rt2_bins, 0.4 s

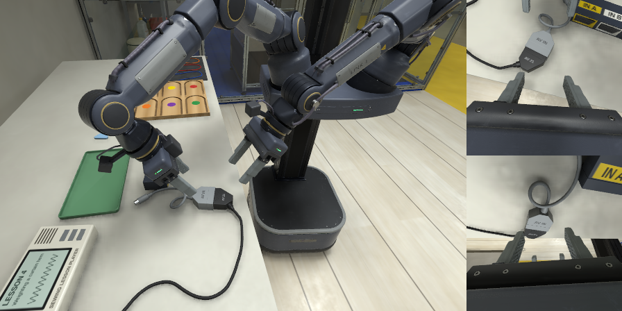R 492 -479 881, -16 47 -87, -95 -31 1, 65. L 451 -356 872, 18 -58 -80, -95 -30 0, 63. Camera 890 -399 1284, -76 5 -64, 4 100 2

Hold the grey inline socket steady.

0 132 116 150 128 128 128 105 123 143 148 128 128 128 109
